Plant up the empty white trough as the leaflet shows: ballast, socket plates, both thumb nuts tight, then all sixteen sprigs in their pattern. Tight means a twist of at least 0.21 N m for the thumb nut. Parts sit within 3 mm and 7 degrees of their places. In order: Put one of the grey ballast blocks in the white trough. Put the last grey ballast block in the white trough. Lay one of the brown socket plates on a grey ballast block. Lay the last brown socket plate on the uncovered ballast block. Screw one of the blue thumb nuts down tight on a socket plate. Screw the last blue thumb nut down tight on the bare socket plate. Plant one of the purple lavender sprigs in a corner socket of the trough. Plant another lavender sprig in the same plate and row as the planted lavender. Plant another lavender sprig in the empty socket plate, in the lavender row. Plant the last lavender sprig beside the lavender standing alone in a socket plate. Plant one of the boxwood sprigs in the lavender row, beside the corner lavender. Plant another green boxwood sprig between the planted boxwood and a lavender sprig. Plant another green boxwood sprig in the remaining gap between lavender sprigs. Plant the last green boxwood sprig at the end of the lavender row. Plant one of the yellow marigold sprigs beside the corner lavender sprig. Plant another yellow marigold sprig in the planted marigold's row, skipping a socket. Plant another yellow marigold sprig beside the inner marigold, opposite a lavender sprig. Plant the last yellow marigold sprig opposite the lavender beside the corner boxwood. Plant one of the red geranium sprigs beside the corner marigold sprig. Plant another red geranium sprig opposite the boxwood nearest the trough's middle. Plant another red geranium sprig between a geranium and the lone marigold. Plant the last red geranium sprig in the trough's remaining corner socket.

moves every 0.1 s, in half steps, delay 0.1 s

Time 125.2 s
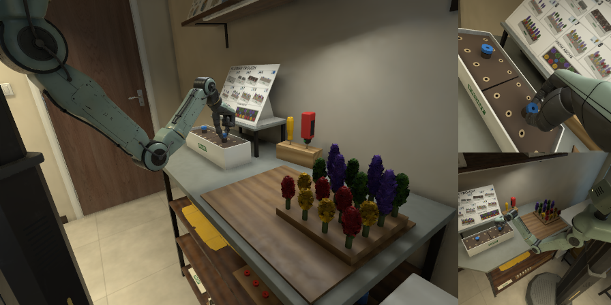C522 R488581519500600501563500577011t520535648i521577650m509554576r487552568e429570436

R498502499498582499500
R500502498500576498500
R500502500500544498500
R498502500498514499500
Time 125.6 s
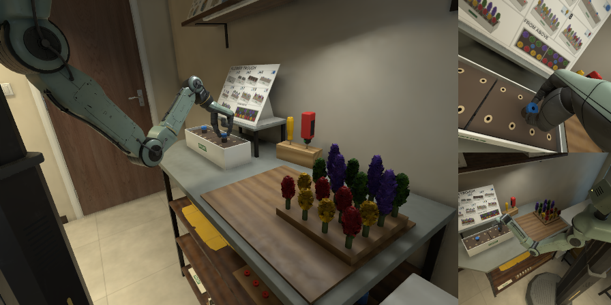C522 R488581519501600501595499530011t520536648i521577650m509554576r487552568e423569443

R500502498
hold
Rt501507498i501492498
R500500498t500502500i500498500
Rt500499500i500501500
